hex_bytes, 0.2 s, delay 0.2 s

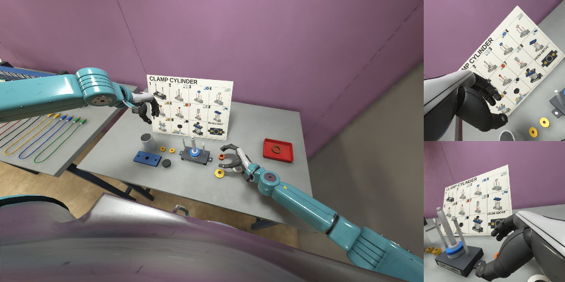R 49 565 316, -83 50 23, 16 -18 97, 63, tips 15 7 125, 21 85 125, 4 86 126. L -235 397 400, 0 100 0, -25 0 -97, 27, tips 15 -26 124, 24 -68 125, 6 -68 126. Base. Head 14 54. Camera 634, 0 81 58, 100 0 0

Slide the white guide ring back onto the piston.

6DE7A661E800800800563800800800800800800800800800800800800800800800B70800800800800800800800800800800800800800800
